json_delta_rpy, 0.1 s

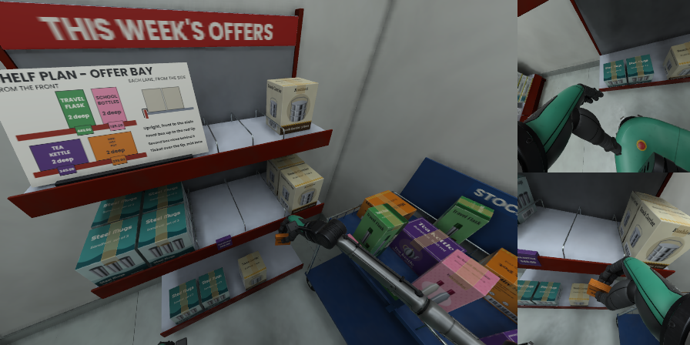R 460 -91 851, -3 40 -92, 100 8 0, 9, tips 15 34 124, 24 59 125, 6 58 126, -10 42 56, -22 42 51. L 165 257 626, -4 -31 -95, -66 -71 26, 96, tips 15 12 123, 21 -106 124, 4 -106 125, -12 -107 122, -28 -104 102. Base. Head 0 36. Camera 101 0 1429, 79 0 -61, 0 -100 0

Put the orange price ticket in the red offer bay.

{"right": {"position": {"x": 11.2, "y": 9.4, "z": -1.2}, "rotation": {"roll": -0.4, "pitch": 0.1, "yaw": 4.0}, "grip": 0.00}}
